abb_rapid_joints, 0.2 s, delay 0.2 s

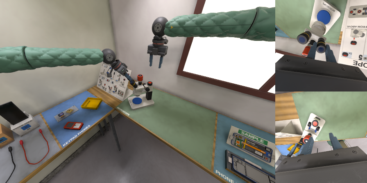R joints 119 37 -106 103 -68 87 92, 747 -112 350, 1 1 -100, -49 -87 -1, 53. L joints 107 47 -104 113 105 -49 6, 754 69 245, 18 -55 -82, 84 51 -15, 28. Torso joints 651. Base. Head 0 37. Camera 151 2 583, 79 1 -61, 1 -100 0
T_ROB_R: MoveAbsJ [119.4,37.2,-105.8,103.4,-67.8,86.7,91.6], vmax, fine, tool0;
T_ROB_R: g_MoveTo 53.0;
T_ROB_L: MoveAbsJ [107.1,46.8,-104.3,112.7,105.3,-49.0,5.7], vmax, fine, tool0;
T_ROB_L: g_MoveTo 28.2;
Set_torso [650.6];
Set_base [0.0,0.0,0.0];
Set_head [0.5,36.9];

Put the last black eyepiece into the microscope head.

T_ROB_L: MoveAbsJ [106.2,46.3,-104.1,112.1,105.3,-48.7,3.9], vmax, fine, tool0;
T_ROB_L: g_MoveTo 23.8;
Set_head [0.6,36.8];
